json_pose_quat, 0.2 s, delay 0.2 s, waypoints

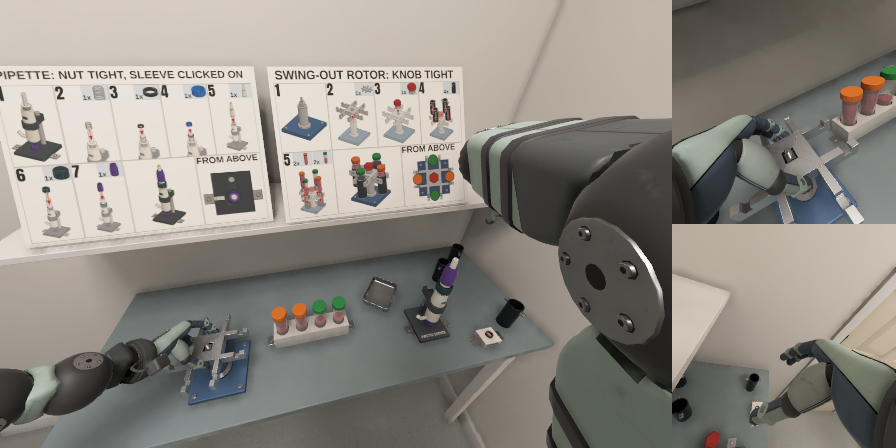R 412 -431 363, 37 -19 -91, -49 -87 -1, 74, tips 13 -4 105, 20 80 106, 5 84 105, -8 34 56. L 434 203 113, 0 -52 -86, -100 0 0, 56, tips 12 -5 105, 20 -73 105, 5 -73 105, -8 -36 47. Base. Head -12 35. Camera 139 -16 611, 80 -17 -58, -21 -98 0
{"right": {"position": [0.412, -0.431, 0.363], "rotation": [0.049, 0.946, -0.246, 0.207], "gripper": 0.074, "thumb": [0.013, -0.004, 0.105], "index": [0.020, 0.080, 0.106], "middle": [0.005, 0.084, 0.105], "ring": [-0.008, 0.034, 0.056]}, "left": {"position": [0.434, 0.203, 0.113], "rotation": [0.189, 0.680, -0.682, 0.191], "gripper": 0.056, "thumb": [0.012, -0.005, 0.105], "index": [0.020, -0.073, 0.105], "middle": [0.005, -0.073, 0.105], "ring": [-0.008, -0.036, 0.047]}, "base": [0.000, 0.000, 0.000], "head": [-0.209, 0.612]}

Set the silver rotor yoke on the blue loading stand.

{"right": {"position": [0.436, -0.452, 0.311], "rotation": [0.019, 0.968, -0.101, 0.230], "gripper": 0.054, "thumb": [0.013, 0.007, 0.104], "index": [0.020, 0.073, 0.106], "middle": [0.005, 0.072, 0.105]}, "left": {"position": [0.435, 0.203, 0.145], "gripper": 0.063, "thumb": [0.012, -0.001, 0.105], "index": [0.020, -0.078, 0.105], "middle": [0.005, -0.078, 0.105]}, "head": [-0.211, 0.614]}
